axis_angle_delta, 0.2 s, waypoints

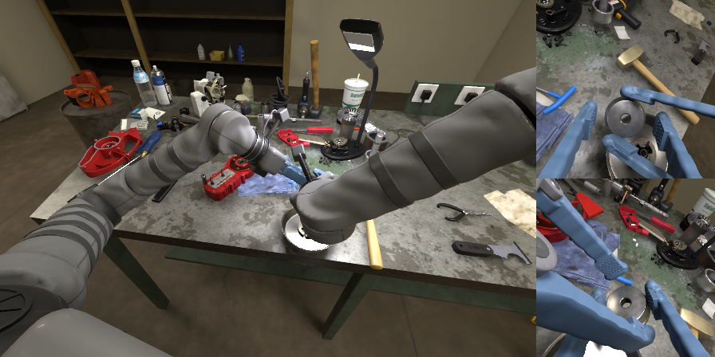R 536 75 126, 80 23 -55, 53 -70 49, 50. L 532 83 136, 40 -62 -68, -71 -67 20, 73. Camera 98 28 532, 69 25 -68, 34 -94 0

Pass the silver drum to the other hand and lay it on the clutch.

right position: 0.0 0.0 0.0; gripper: 4.0
left position: 0.6 -1.2 -1.6; rotation: -0.10 -0.38 0.92 0.1
